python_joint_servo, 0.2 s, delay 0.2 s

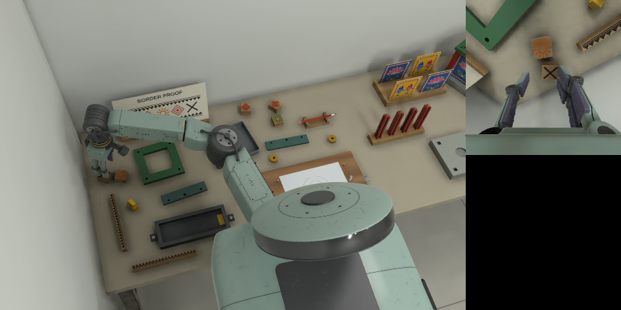R joints -7 93 -83 69 -91 93 -164, 709 436 66, 4 8 -100, -87 50 0, 52. Torso joints 617. Base. Camera -202 252 1446, 53 -13 -84, -21 -98 2
arm.servo_j([-0.126, 1.627, -1.441, 1.197, -1.589, 1.627, -2.868])
arm.gripper.move(0.052)
torso.move(0.617)
base.move(0.000, 0.000, 0.000)

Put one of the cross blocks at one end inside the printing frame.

arm.servo_j([-0.127, 1.596, -1.465, 1.242, -1.608, 1.595, -2.824])
